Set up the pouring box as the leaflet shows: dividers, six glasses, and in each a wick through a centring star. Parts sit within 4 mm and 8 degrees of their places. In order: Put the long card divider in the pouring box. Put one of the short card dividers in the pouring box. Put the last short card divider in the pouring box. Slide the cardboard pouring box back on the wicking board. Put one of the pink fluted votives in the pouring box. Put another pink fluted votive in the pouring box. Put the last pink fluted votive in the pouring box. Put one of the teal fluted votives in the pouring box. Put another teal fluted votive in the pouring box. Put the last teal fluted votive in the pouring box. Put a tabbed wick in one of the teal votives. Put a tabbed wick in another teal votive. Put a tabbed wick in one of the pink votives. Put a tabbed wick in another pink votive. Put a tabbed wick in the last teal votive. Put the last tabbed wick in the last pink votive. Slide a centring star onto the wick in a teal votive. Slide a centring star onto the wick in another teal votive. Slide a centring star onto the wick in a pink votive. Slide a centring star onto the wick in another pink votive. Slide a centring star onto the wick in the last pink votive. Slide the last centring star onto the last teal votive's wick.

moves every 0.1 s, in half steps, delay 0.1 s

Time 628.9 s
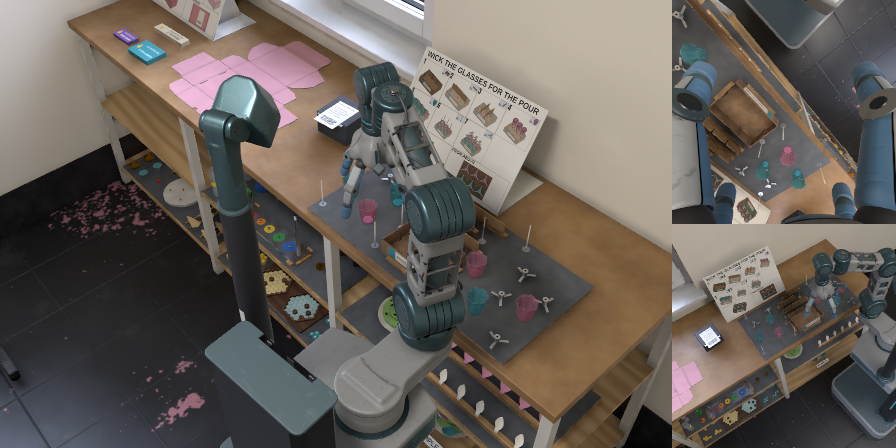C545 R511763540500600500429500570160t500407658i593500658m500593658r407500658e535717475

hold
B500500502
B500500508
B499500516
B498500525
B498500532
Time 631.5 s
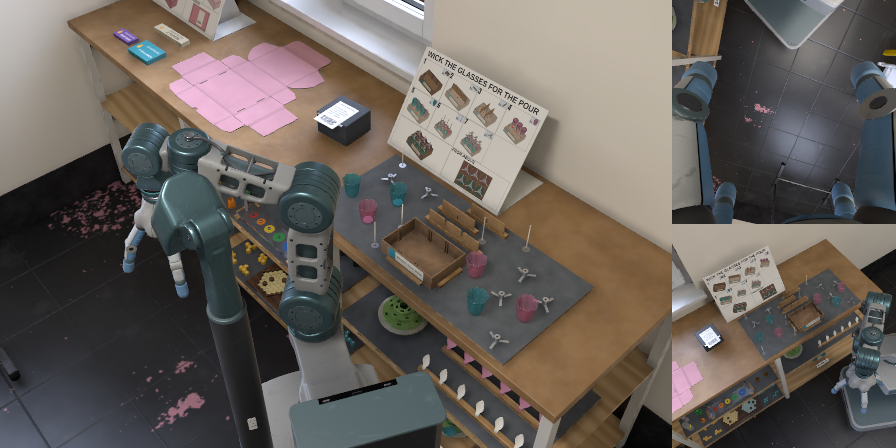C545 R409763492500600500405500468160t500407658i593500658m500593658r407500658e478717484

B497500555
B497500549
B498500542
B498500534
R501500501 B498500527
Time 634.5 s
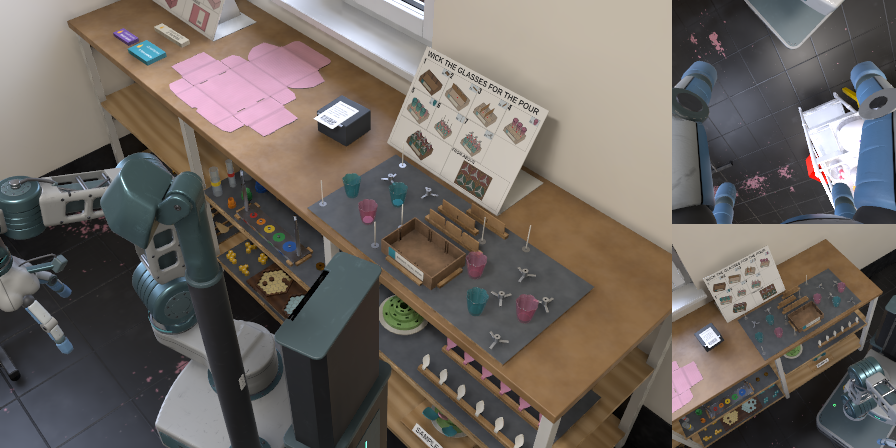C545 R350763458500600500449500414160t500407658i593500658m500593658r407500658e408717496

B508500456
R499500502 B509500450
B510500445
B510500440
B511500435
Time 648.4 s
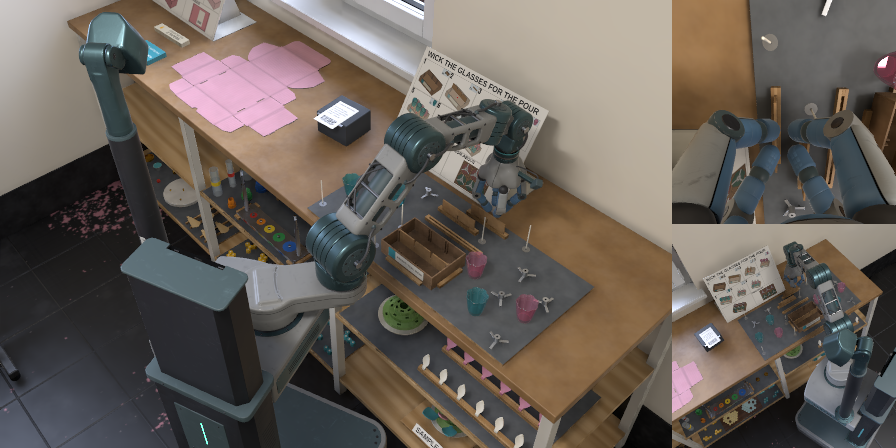C545 R588823585499600500400499507018t500481657i519500657m500519657r481500658e532739546

R505518503
hold
hold
hold
R500506500
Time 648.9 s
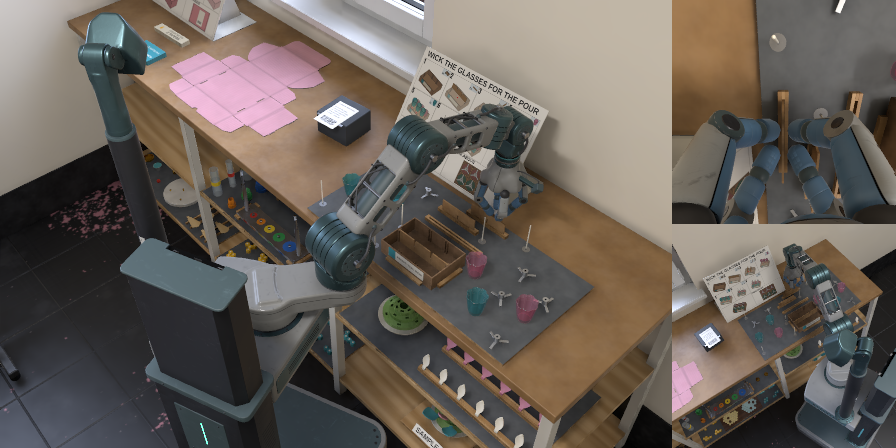C545 R589825586500600500400500507018t500481657i519500657m500519657r481500658e532739546

R500514500
R500528500
R500538500
R500534500
R500522500
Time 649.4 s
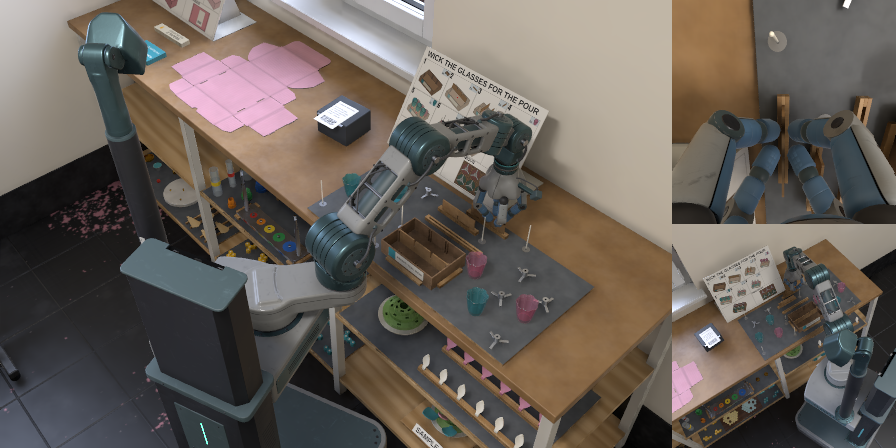C545 R589832586499600500400499507018t500481657i519500657m500519657r481500658e534742547

R498510500
hold
hold
R502500500
hold
R500500500t500504500i496500500m500495500r505500500
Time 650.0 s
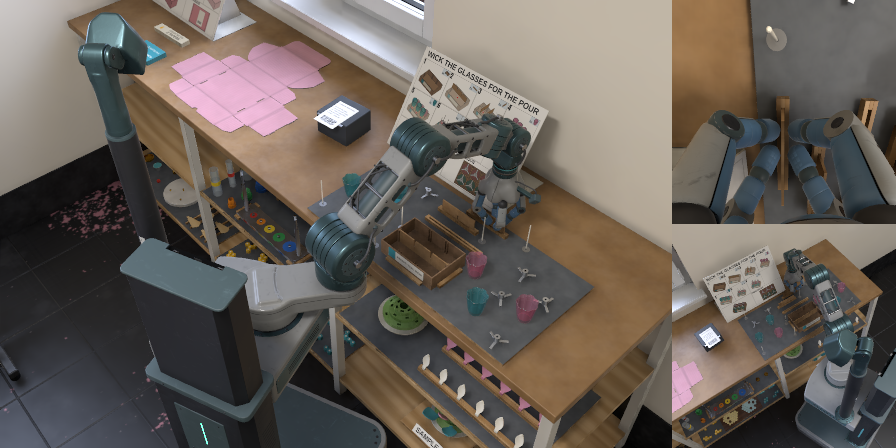C545 R589833586500600500400500507018t500481657i519500657m500519657r481500658e534742547

hold
Rt500504500i496500500m500495500r506500500
Rt500504500i496500500m500495500r506500500
Rt500504501i496500501m500497500r503500500
Rt500499500i499500500m500498499r502500499
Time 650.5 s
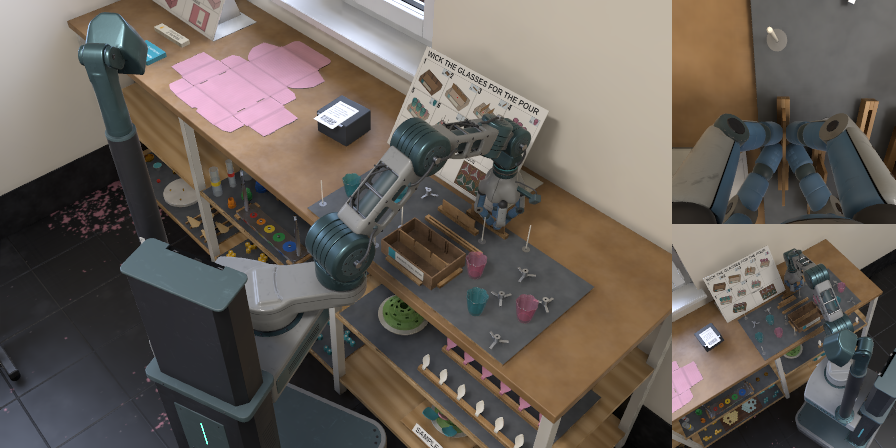C545 R589833586500600500400500507008t500486658i515500658m500514658r486500659e534742547

Rt500506496i489500494m500488493r513500493
Rt500514491i479500486m500477485r524500485
Rt500519488i473500481m500471480r530500479
Rm500472481r529500480
R500488500t500516491i475500483
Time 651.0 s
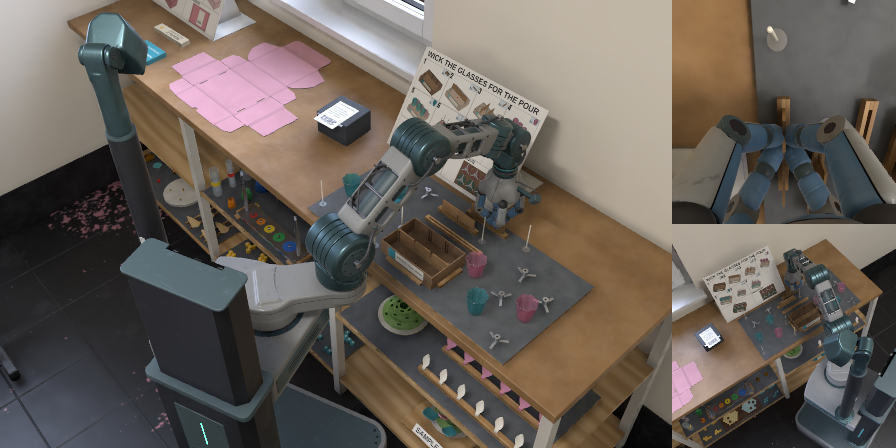C545 R589833586500600500400500507003t500489656i511500656m500511656r489500657e534742547

R500468500t500516491r528500481
R495440497500504498500
R489412492500510498500
R471400482500526500500
R448404465500548502500
